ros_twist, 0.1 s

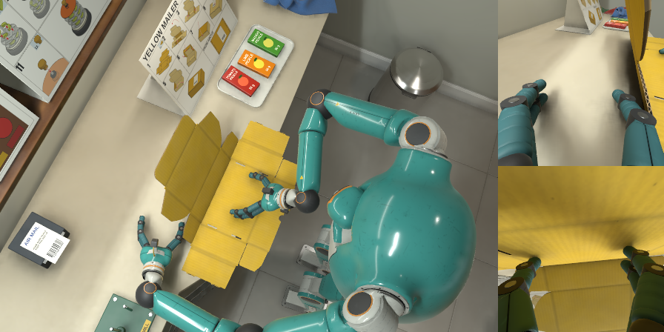R 422 -15 840, 75 3 -66, 1 100 5, 122, tips 0 -70 145, 12 70 146, -12 69 146. L 614 178 849, 28 -86 -42, -95 -30 -2, 101, tips 0 58 150, 12 -60 150, -12 -60 150. Base. Camera 362 452 2390, 5 -34 -94, -92 -37 9

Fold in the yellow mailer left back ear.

right_twist: {linear: {x: 0.000, y: 0.000, z: 0.000}, angular: {x: 0.00, y: 0.00, z: 0.00}}
right_gripper: {position: 0.107}
right_thumb: {thumb_x: 0.000, thumb_y: 0.000, thumb_z: 0.000}
right_index: {index_x: 0.000, index_y: -0.011, index_z: 0.011}
right_middle: {middle_x: 0.000, middle_y: 0.000, middle_z: 0.000}
left_twist: {linear: {x: -0.007, y: 0.013, z: -0.002}, angular: {x: -0.03, y: 0.03, z: -0.02}}
left_gripper: {position: 0.121}
left_thumb: {thumb_x: 0.000, thumb_y: 0.080, thumb_z: -0.021}
left_index: {index_x: 0.000, index_y: -0.064, index_z: -0.018}
left_middle: {middle_x: 0.000, middle_y: -0.064, middle_z: -0.018}
cmd_vel: {linear: {x: 0.000, y: 0.000}, angular: {z: 0.00}}
